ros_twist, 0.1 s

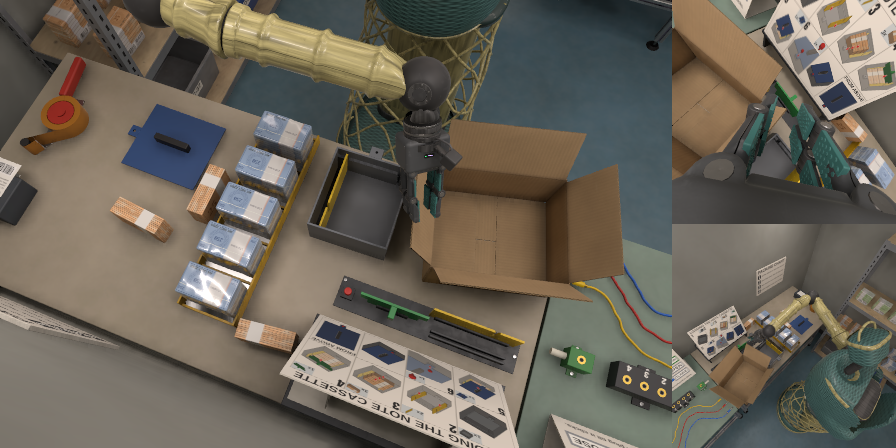R 681 161 351, 50 29 -82, 62 -78 10, 28. Base. Camera 1053 153 1207, -31 -14 -94, -37 93 -2

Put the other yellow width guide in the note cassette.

twist: {linear: {x: 0.081, y: 0.217, z: 0.019}, angular: {x: -0.19, y: 0.20, z: 0.60}}
gripper: {position: 0.028}
cmd_vel: {linear: {x: 0.000, y: 0.000}, angular: {z: 0.00}}
